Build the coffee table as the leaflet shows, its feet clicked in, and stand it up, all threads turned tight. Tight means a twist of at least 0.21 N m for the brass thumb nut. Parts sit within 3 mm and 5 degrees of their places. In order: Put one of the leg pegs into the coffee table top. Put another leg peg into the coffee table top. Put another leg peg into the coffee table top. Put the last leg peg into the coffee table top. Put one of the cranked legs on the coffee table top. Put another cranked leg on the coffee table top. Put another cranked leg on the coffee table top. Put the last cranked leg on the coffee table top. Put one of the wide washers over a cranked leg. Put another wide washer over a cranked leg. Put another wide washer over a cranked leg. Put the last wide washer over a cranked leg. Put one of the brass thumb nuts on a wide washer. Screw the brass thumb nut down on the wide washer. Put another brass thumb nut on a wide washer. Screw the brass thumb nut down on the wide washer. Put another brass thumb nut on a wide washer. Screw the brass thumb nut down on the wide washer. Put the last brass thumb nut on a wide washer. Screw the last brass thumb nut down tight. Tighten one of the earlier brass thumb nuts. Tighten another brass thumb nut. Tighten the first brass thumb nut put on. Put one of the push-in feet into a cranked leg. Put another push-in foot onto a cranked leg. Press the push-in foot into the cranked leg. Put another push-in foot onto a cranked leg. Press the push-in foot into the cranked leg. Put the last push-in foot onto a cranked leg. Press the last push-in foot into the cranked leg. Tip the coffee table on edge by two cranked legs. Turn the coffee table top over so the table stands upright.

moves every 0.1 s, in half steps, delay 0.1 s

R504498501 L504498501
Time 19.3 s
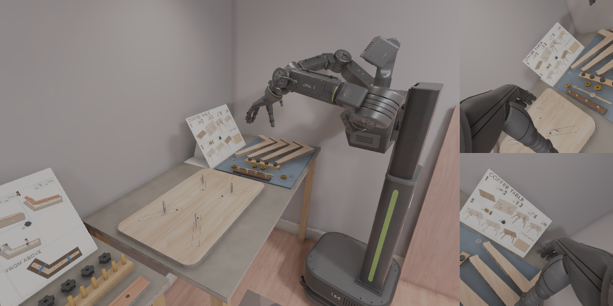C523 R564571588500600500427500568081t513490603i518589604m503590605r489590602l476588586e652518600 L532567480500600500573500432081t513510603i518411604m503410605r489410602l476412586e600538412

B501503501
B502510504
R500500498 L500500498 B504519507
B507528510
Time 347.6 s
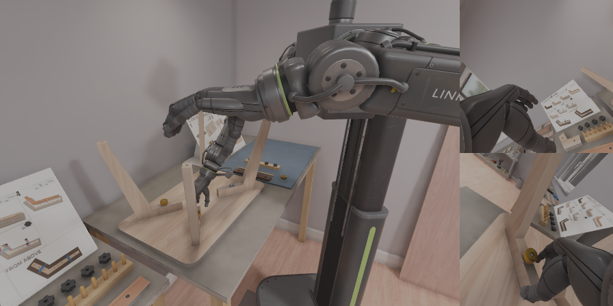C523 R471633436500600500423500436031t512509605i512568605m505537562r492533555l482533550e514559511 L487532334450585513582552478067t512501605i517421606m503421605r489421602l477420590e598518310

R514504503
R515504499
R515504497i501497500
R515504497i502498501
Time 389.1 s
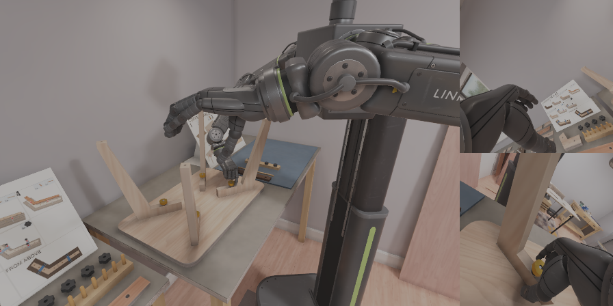C523 R501633485500600500558500419033t513510604i512574605m505537562r491533556l482533550e521542539 L487532334450585513582552478067t512501605i517421606m503421605r489421602l477420590e598519310

R488502489i500496500
R486502491i500495500
R483502492i500495500
R481504492i500494499
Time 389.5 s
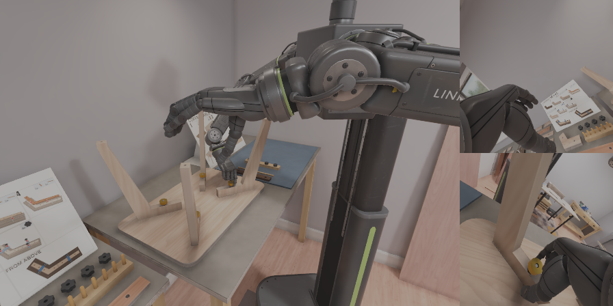C523 R499633483500600500558500419032t513510604i512572605m505537562r491533556l482533550e520542537 L487532334449585513582552478067t512501605i517421606m503421605r489421602l477420590e598519310

R480504496
R482504500i500493500
R483504502
R483502504i501492500
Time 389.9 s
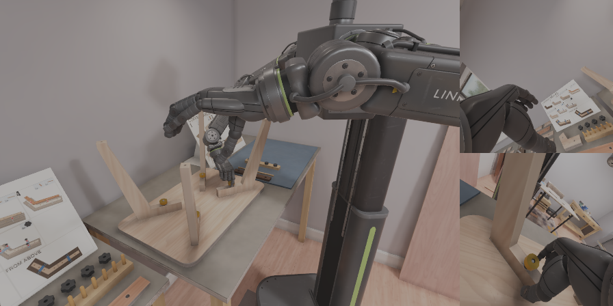C523 R497633483500600500558500419032t513510604i512571605m505537562r491533556l482533550e519543536 L487532334450585513582552478067t512501605i517421606m503421605r489421602l477420590e598519310

R484502507
R486504509i502492500
R487504512i502492500
R489504512i502492500
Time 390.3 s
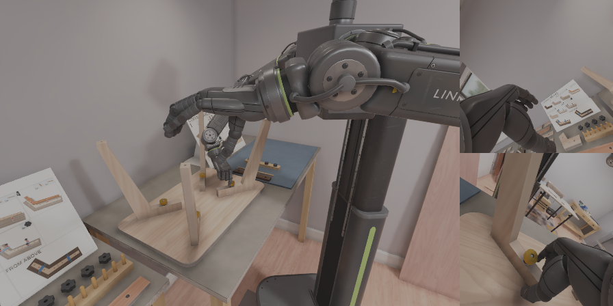C523 R494633483500600500558500419031t513510604i512570605m505537562r491533556l482533550e518543535 L487532334450585513582552478067t512501605i517421606m503421605r489421602l477420590e598519310

R491504514
R495504515
R497504514
R499504514i501498500
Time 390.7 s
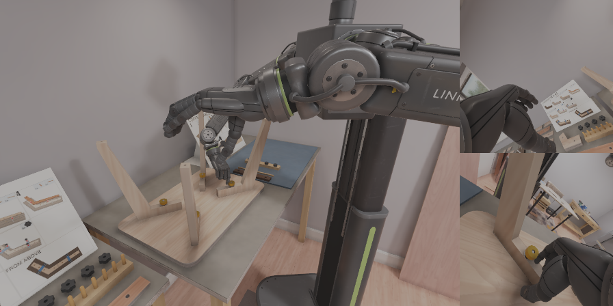C523 R493633486500600500558500418028t513510604i512565605m505537562r491533556l482533550e518543536 L487532334450585513582552478067t512501605i517421606m503421605r489421602l477420590e598519310

R501504515i501500500e510486519
R503504515i501501500
R505504513i501502500
R508504512i501503500
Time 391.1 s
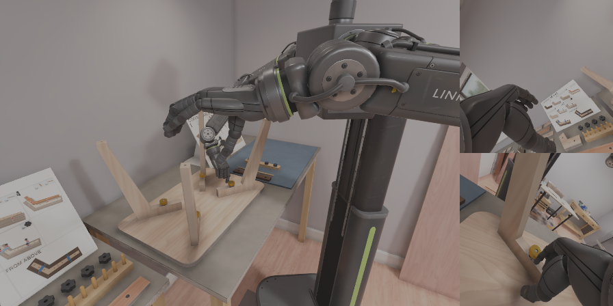C523 R493633488500600500558500418027t513510604i513564605m505537562r491533556l482533550e519542537 L487532334450585513582552478067t512501605i517421606m503421605r489421602l477420590e598518310

R508504510i500504500
R509504508i500504500
R509504504i500504501
R512504503i500505501
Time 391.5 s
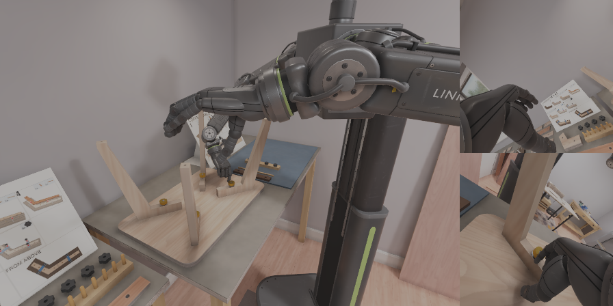C523 R494633490500600500558500419028t513510604i513565605m505537562r491533556l482533550e520541538 L487532334450585513582552478067t512501605i517421606m503421605r489421602l477420590e598518310

R514504503
R514504501i500506500
R515504497
R514504493i500506500
